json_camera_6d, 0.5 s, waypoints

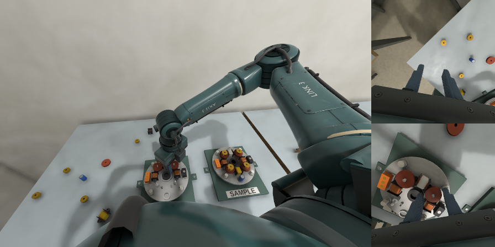R -44 155 470, 0 73 68, 61 -54 58, 41. L -525 170 286, 0 74 67, 74 -45 49, 40. Base. Camera 1299, 0 -74 -68
{"right": {"position": [-0.044, 0.155, 0.470], "rotation": [-0.795, -0.415, 0.443, 0.607, -0.540, 0.583], "gripper": 0.041}, "left": {"position": [-0.525, 0.170, 0.286], "rotation": [-0.669, -0.502, 0.548, 0.743, -0.451, 0.494], "gripper": 0.040}, "base": [0.000, 0.000, 0.000]}

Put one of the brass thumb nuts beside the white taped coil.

{"right": {"position": [-0.033, 0.123, 0.450], "rotation": [-0.795, -0.415, 0.443, 0.607, -0.537, 0.586], "gripper": 0.081}, "left": {"position": [-0.466, 0.143, 0.349], "rotation": [-0.902, -0.292, 0.317, 0.431, -0.611, 0.664], "gripper": 0.040}, "base": [0.000, 0.000, 0.000]}
